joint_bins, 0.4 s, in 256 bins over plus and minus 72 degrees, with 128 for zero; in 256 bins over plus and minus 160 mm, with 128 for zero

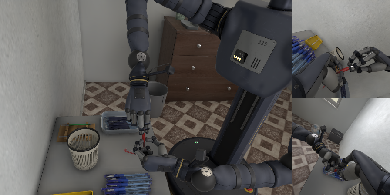R joints 116 30 -142 109 9 -2 104, 514 -48 798, 2 21 -98, 58 79 18, 0, tips 15 39 124, 24 49 125, 6 56 125, -10 41 60, -21 41 54. L joints 13 15 -31 86 111 -31 5, 518 -48 755, -12 -99 7, -99 13 8, 0, tips 18 -35 106, 19 -55 108, 6 -44 64, -10 -42 58, -21 -41 52. Torso joints 562. Camera 827 316 1263, -52 -63 -58, -81 58 10

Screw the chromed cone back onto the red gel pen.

117 125 153 142 182 51 146 0 128 128 128 128 128 128 128 128 128 128 128 128 127 129 127 128 128 128 128 128 128 128 1 128 128 128 128 128 128 128 128 128 128 128 128 128 128 128 128
